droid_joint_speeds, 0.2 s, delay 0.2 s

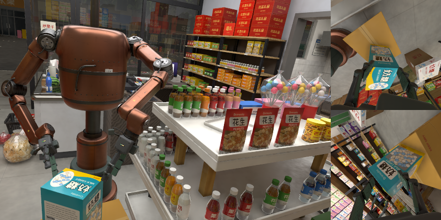R joints -17 35 -38 88 -101 -25 63, 412 -238 925, 92 14 -37, -40 31 -87, 80. L joints 74 26 -95 66 107 -43 94, 651 0 1018, 2 -41 -91, 76 -59 28, 80. Torso joints 690. Camera 1469 -173 1585, -86 41 -30, 40 91 12

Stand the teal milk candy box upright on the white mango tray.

[0.25, -0.02, -0.09, -0.30, -0.10, -0.02, 0.27, 0.42, -0.22, -0.47, 0.04, -0.74, 0.12, 0.00, -0.41, 0.42, 0.003]
